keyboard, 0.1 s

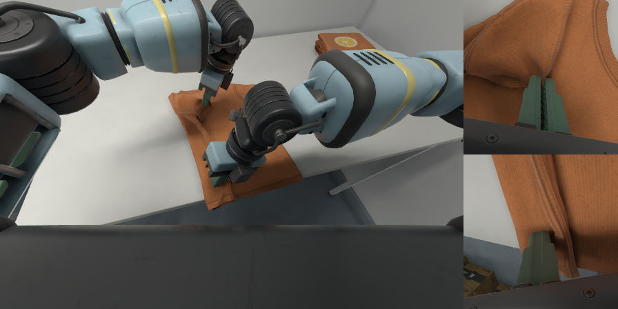R -35 350 128, -44 88 -16, 83 47 32, 0. L -80 337 387, -38 93 4, 22 5 97, 3. Base. Head 0 60. Camera 1169, 0 87 50, 100 0 0

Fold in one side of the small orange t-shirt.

L> d3 r6 w1 i1 z2
